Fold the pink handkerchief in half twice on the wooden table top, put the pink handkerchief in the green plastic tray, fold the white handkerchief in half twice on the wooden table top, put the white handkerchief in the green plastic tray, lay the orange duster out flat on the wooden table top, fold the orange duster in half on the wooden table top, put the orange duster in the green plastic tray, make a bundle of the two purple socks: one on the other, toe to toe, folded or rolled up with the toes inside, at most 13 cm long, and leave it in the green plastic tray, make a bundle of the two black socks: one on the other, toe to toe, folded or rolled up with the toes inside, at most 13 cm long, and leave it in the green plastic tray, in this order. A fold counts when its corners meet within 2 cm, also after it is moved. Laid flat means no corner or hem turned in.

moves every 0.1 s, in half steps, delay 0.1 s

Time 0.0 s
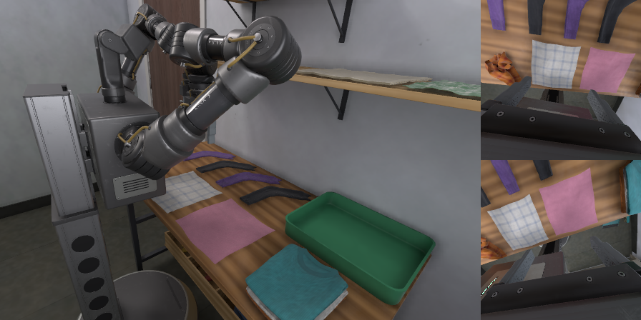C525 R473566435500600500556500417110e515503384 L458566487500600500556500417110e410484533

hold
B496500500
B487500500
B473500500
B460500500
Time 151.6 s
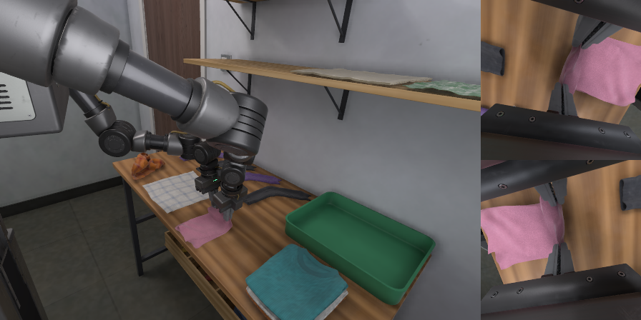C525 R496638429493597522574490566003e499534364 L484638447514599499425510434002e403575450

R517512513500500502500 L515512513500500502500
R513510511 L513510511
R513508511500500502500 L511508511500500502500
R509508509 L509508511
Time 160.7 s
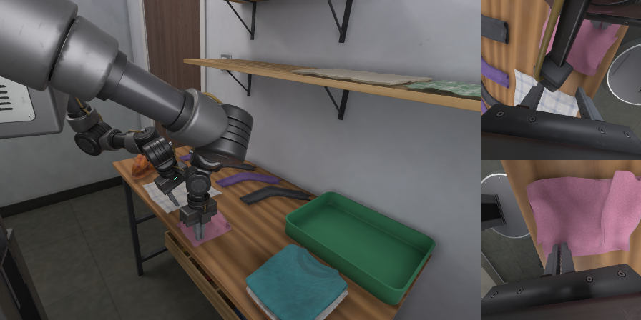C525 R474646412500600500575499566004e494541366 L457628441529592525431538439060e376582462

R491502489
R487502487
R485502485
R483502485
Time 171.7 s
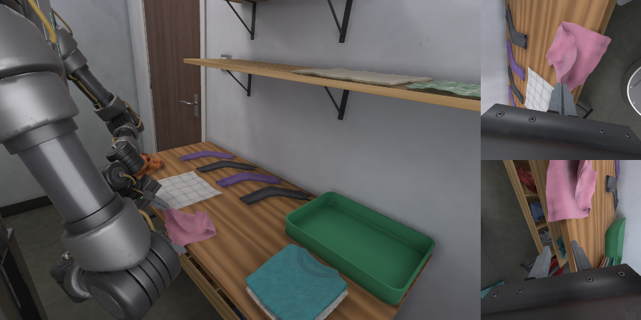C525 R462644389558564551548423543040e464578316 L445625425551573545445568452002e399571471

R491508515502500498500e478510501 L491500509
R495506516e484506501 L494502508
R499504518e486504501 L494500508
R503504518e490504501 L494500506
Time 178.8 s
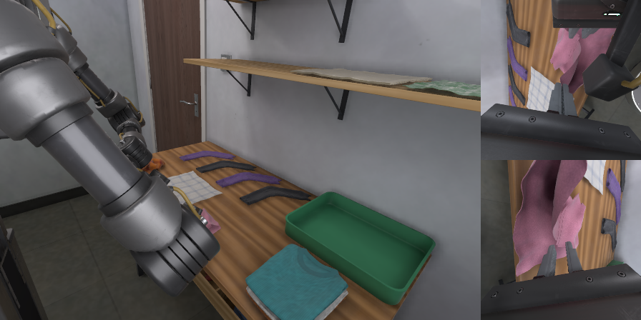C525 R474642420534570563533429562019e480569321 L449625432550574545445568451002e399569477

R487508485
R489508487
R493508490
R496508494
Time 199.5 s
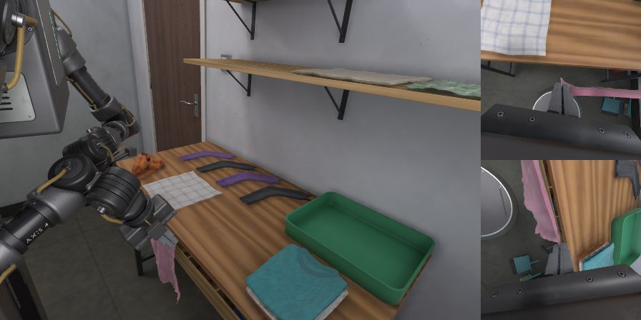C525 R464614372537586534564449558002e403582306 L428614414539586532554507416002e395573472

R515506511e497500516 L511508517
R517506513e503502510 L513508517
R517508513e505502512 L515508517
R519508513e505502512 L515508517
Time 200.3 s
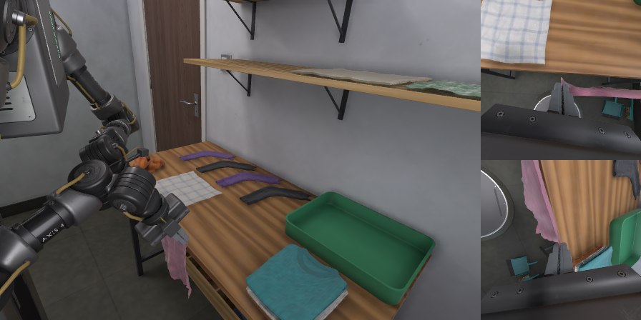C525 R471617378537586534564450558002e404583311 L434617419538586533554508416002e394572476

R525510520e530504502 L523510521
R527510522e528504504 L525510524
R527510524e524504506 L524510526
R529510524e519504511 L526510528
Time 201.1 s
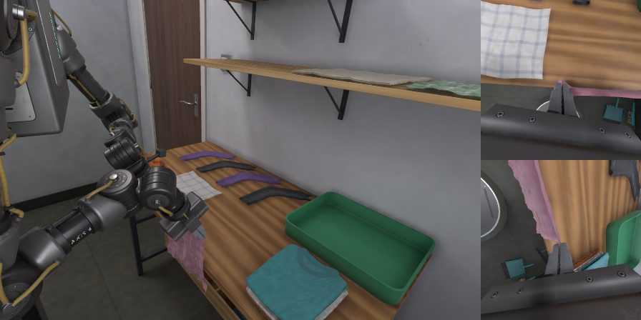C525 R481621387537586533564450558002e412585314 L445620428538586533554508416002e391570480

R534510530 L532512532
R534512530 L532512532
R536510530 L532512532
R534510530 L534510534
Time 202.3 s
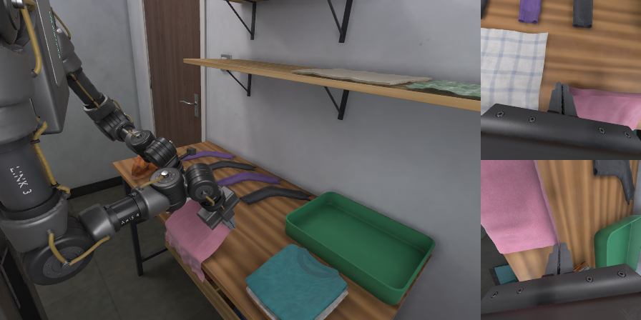C525 R501625405538586533564450558002e422585336 L465625446538586533554508416002e385573479

R529504524 L526504526
R527502524 L524502526
R525502524e529496518 L524502526
R525500522e531498510 L523502523
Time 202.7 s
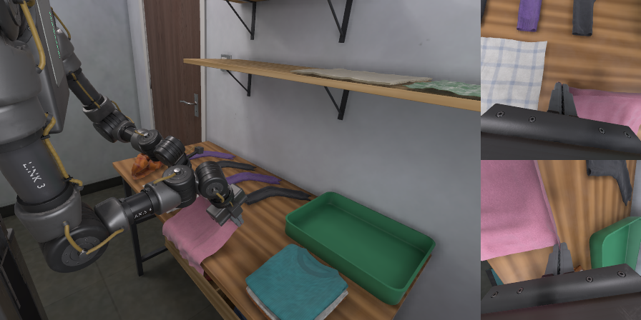C525 R506626409538586534564450558002e426584342 L470626451538586533554508416002e385574477

R523502519e529496510 L521502521
R523502517e525496514 L519502519
R521502517 L517502519
R519500517 L515502519
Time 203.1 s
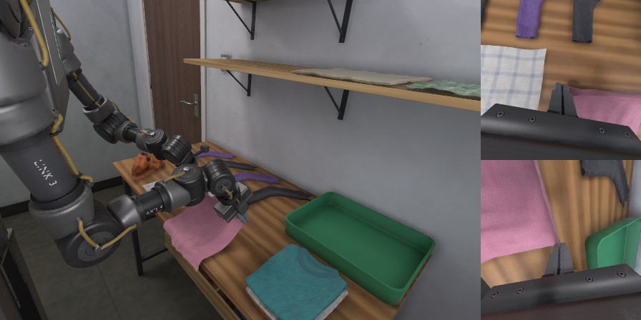C525 R511626413538586533564450558002e431584344 L475626454538586533554508416002e386574475

R517500515e521496509 L515502517
R515500513e522496507 L515502517
R515502513 L513502515
R515502513 L513500515
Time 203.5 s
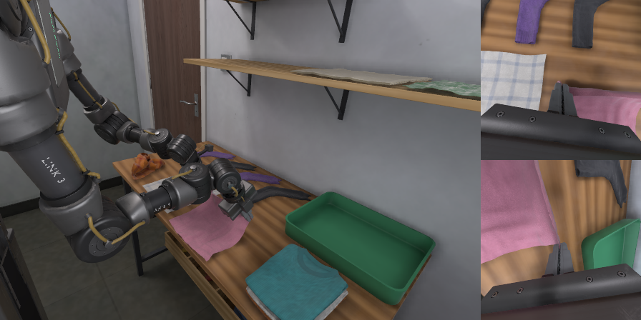C525 R514626416538586534564450558002e435583347 L478626458538586533554508416002e387575474

R515500513e520496505 L511500513
L507502510
L502502506
hold
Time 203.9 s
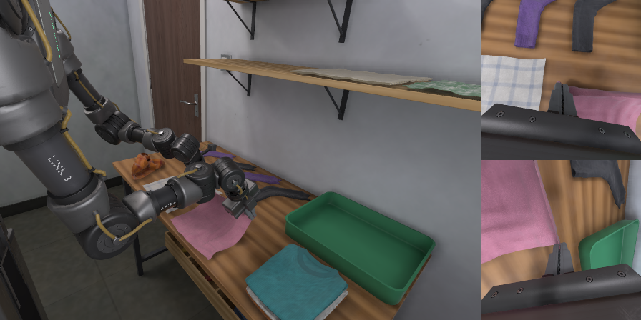C525 R516626418538586534564450558002e438582348 L480626459538586533554508416002e388575473

hold
hold
R496498498 L494498500
R490494493 L488494495
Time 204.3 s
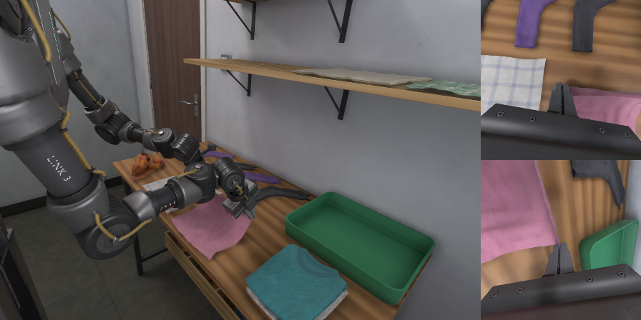C525 R516626418538586534564449558002e438582348 L480626459538586533554508416002e388575473

R487492489 L485492491
R485492487 L483492489
R483494487 L481494489
R481494487 L479496487
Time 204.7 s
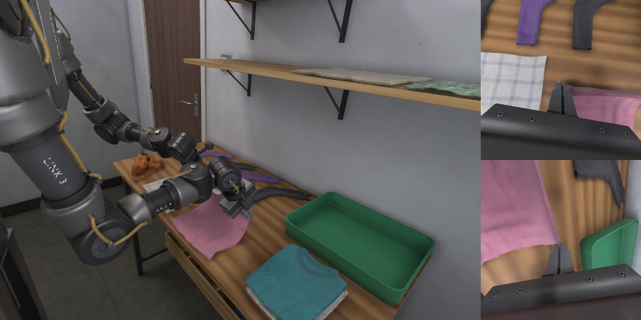C525 R513624416538586534564449558002e437583345 L477624457538586533554508416002e387575474

R479496485 L477496486
R477496483 L475496484
R475496480 L473498482
R473498480 L471500480
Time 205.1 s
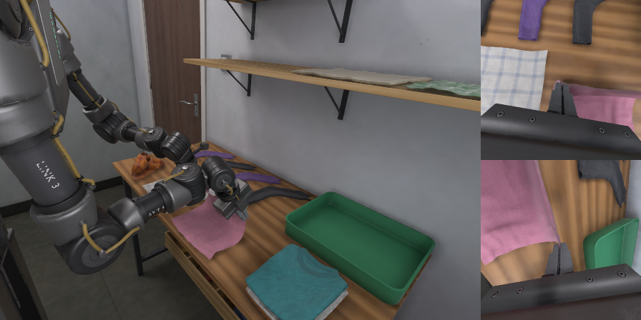C525 R509623413538586534564449558002e434584341 L473623454538586533554508416002e385575475

R473502480 L471500480
R471506478 L469504480
R469512478 L469512480
R469516478e471504478 L469518480
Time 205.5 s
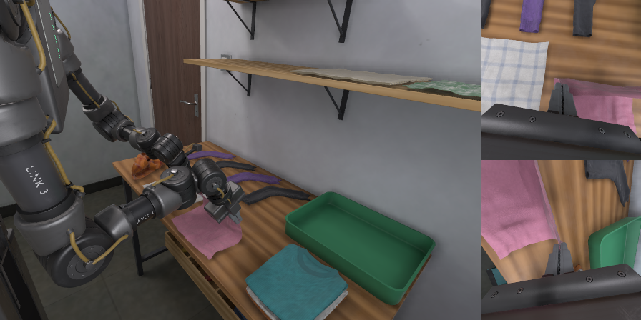C525 R504624408538586534564449558002e431586335 L467624450538586533554508416002e384574478

R471522478e469502482 L469522480
R473524478e469502482 L469524480
R475524478e471500480 L471524480
R475524480 L475522482
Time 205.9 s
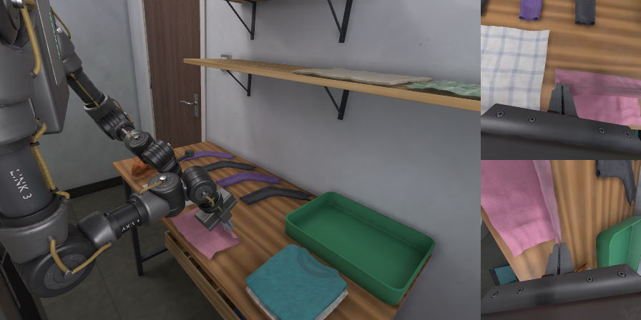C525 R498628404538586534564450558002e425586331 L462628445538586533554508416002e385572480

R477520483 L477520484
R479520485 L477520486
R481518487 L479518489
R483518489 L483518491
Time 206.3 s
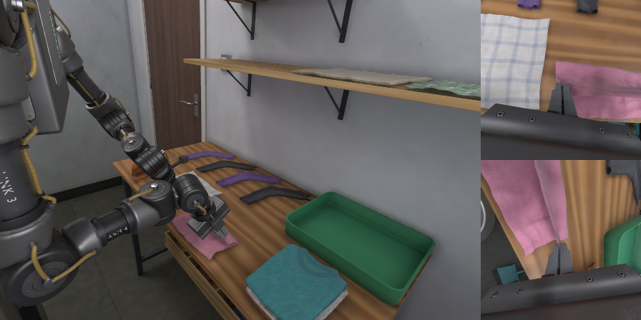C525 R494632400538586534564449558002e419586327 L457632442538586533554508416002e386571481

R487516491 L484516493
R489514491 L486514493
R489512491 L486514493
R490512493 L488512495
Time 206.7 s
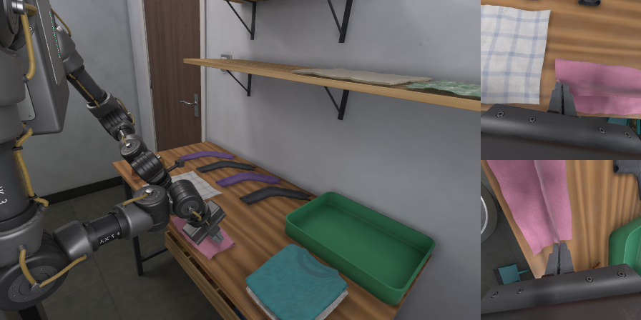C525 R491635398538586534564449558002e416586325 L455635440538586533554508416002e387571481

R494508496 L492508499
hold
hold
hold
R498504498 L496504500
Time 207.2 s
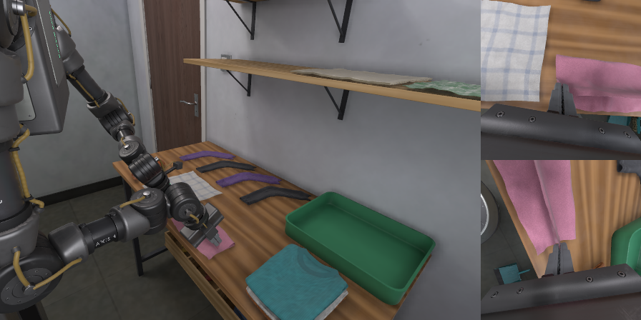C525 R490636398538586534564449558002e415586324 L454636439538586533554508416002e387571481

R494506496 L494506498
R492508494 L492508497
R490508493 L490510497
R488512493 L488512495
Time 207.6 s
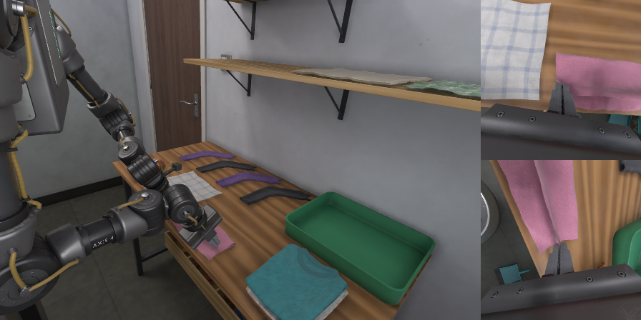C525 R488637397538586534564449558002e414586323 L452637438538586533554508416002e388570481

R487514491e484498497 L486514495
R485516489 L484516495
R485516489 L484518495
R487516491 L484518495
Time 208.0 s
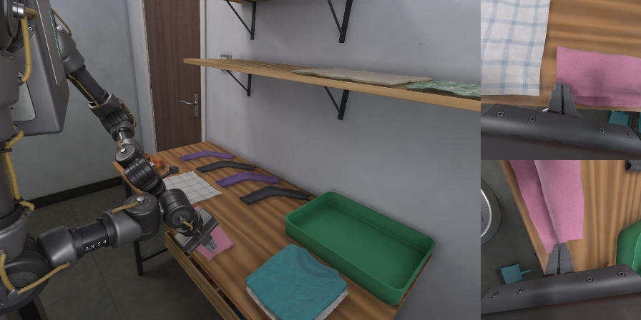C525 R486639395538586534564449558002e411585322 L450640437538586533554508416002e389570481

R487516491 L486516495
R488516493 L488514495
R490514493 L490512497
R492512495 L492512499
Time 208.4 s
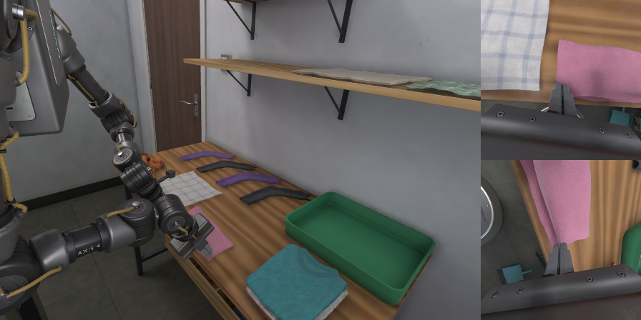C525 R483642393538586534564449558002e409585320 L448642435538586533554508416002e390570481

R492508495 L494510500
R496506498
L496504502
hold
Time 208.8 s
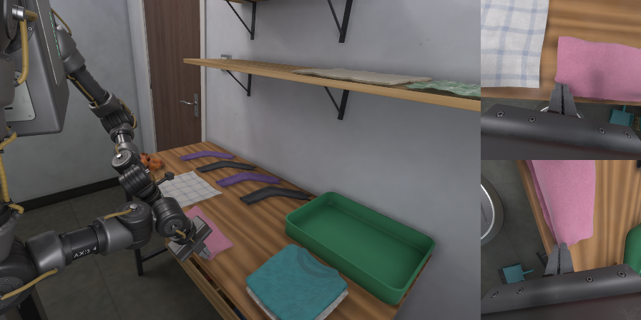C525 R482644392538586534564449558002e408585320 L447644435538586533554508416002e390570480

hold
R504498504500500500510 L496500506502500502510
R506496506500500500514 L493500510502500502514
R507496508 L491500509
R508496506500502500515 L491500511502502500516
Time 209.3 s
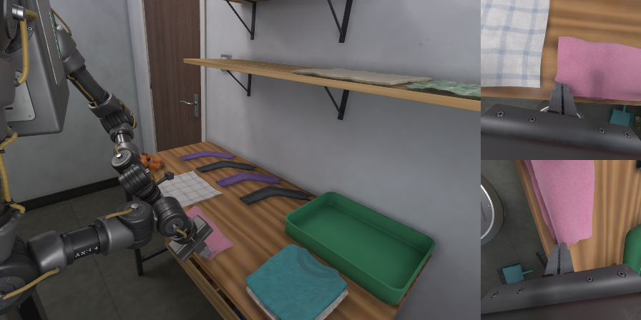C525 R483643393538586534564449558003e408585320 L447644435538587533555508417002e390570480

R502494506 L496496504
R498492502 L496496502
R492492495 L492494495
R489490491 L490490493
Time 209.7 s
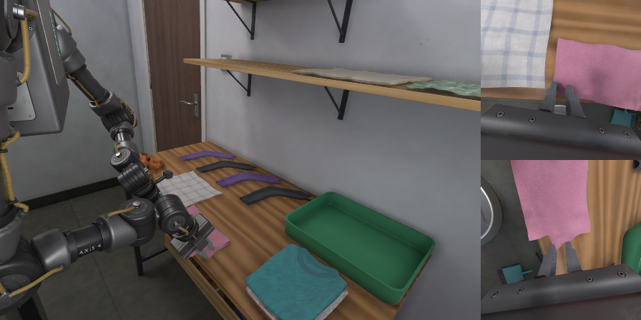C525 R484642394538586533564450557018e409585321 L445643437538586533554509416018e390569482

R487488487 L489486491
R485488487 L487484491
R489486489 L489484491
R491486491 L492484494
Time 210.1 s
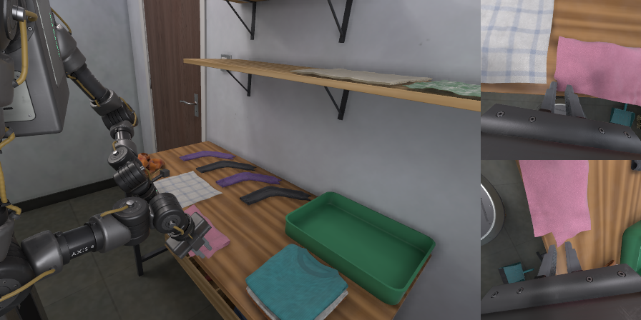C525 R481640391538586533565449557018e407584317 L443641435538586533554509416018e391568483

R492484494e490498497 L496482496
R495484492 L498482496
R496482494 L498482496
R496484494 L498482496
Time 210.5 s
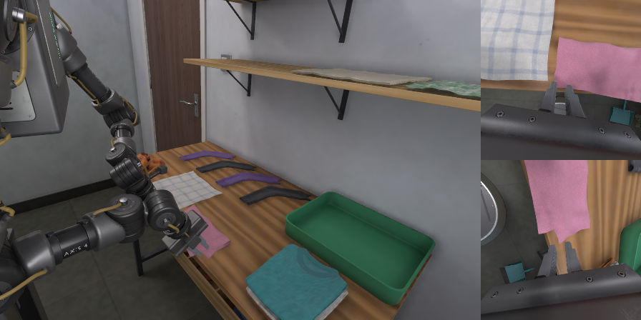C525 R480637390538586533565449557018e405584317 L442637434538586533554509416018e392568484

R498486496 L500484496
R498488496 L500486496
R500488496 L502486498
R500488496 L502486498
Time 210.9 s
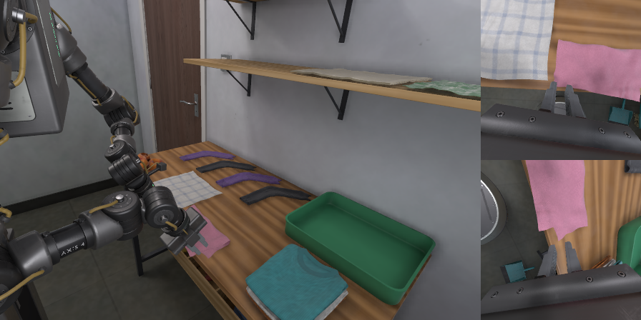C525 R479634389538586533564449557018e405584315 L442634433538586533554509416018e392568484

R500490498 L502488498
R500492500 L500492498
R502494500 L500494498
L500498500
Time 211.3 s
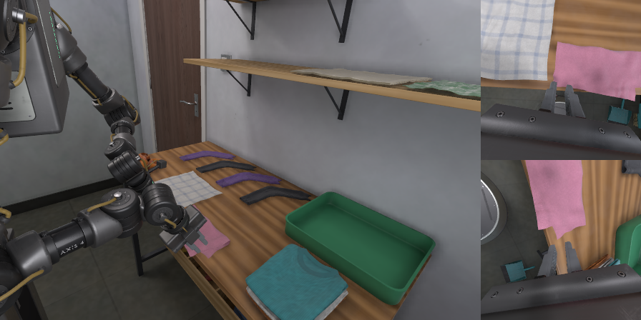C525 R479632388538586533565449557018e406584315 L442632433538586533554509416018e392567484

hold
hold
R492502497502500498500
R486502495504500494504
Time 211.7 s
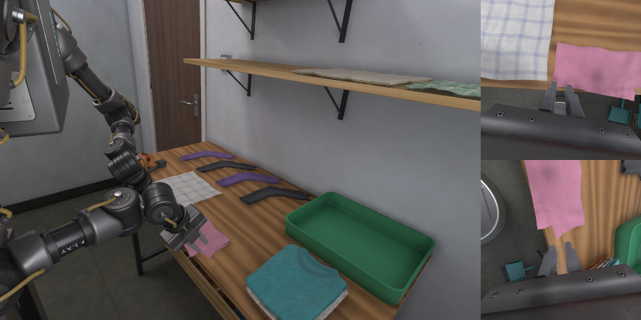C525 R479631389538586534564449557018e406584315 L442631433538586533554509416018e392567484

R482502493506500492500
R480502495509500491506
R480506495509500491500
R478506497511500489504e467486476
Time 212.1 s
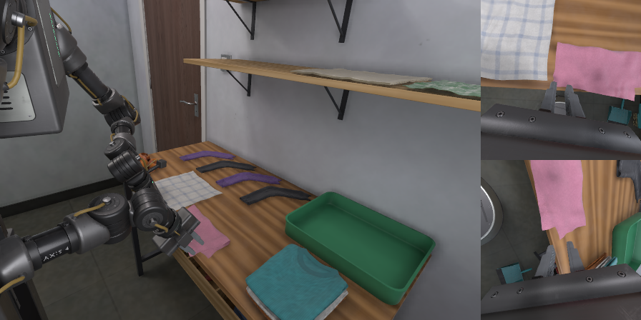C525 R476632387543582538562443555024e401583311 L442632433538586533554509416018e392567484

R476508496511500487500e466484474
R474510498513500487500e468484472
R474514500513500485500
R474518500513500485500
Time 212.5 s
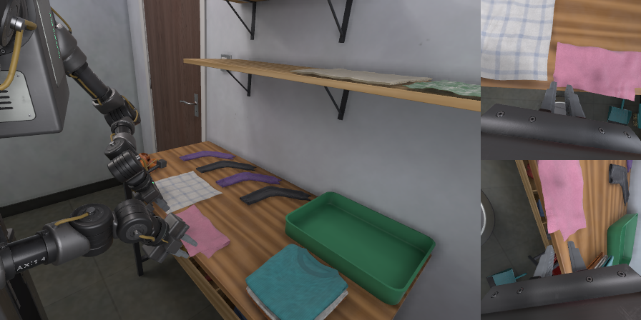C525 R471634387549575544556434550028e395580306 L442632433538586533554509416018e392567484

R472524502513500485500
R474530506513500485503
R476532506513500485500
R484532505513498485500
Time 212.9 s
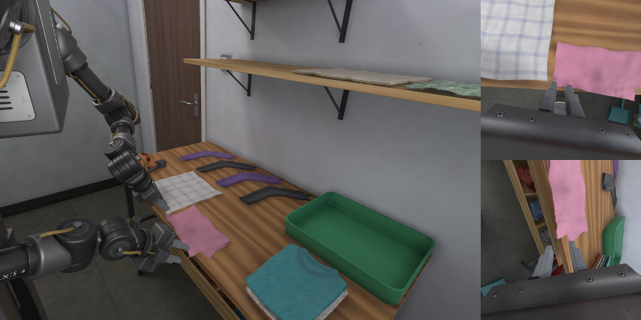C525 R466639388557565550549424543031e391577302 L442632433538586533554509416018e392567484

R496530506511498491500
R507528510
R517518515
R519508517500500500500
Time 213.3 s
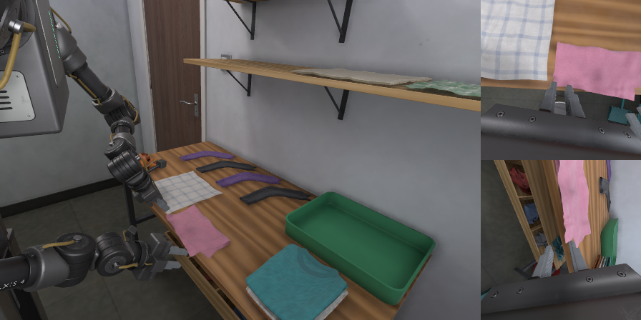C525 R465645389560559554544419539031e392578302 L442631432538586533554509416018e392567484

R519502515
R517500515
R515500513
R515500513
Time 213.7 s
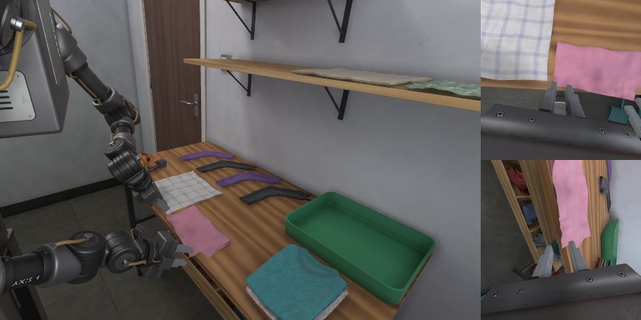C525 R469645393560559554544419539031e395580305 L442632433538586533554509416018e392567484

R513500511
R511500511
R508500506
hold
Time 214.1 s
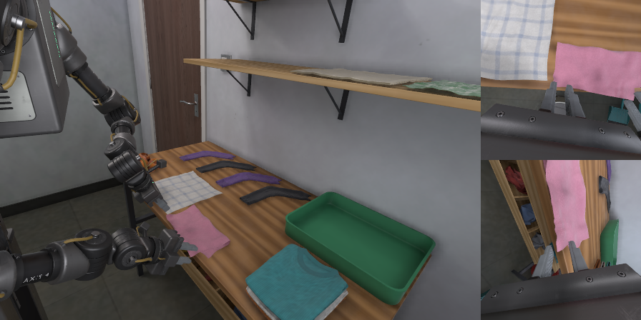C525 R471645395560559554544419539031e397581307 L442632433538586533554509416018e392567484

R500500500
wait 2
R500500500500500500494
hold
R500498500
hold
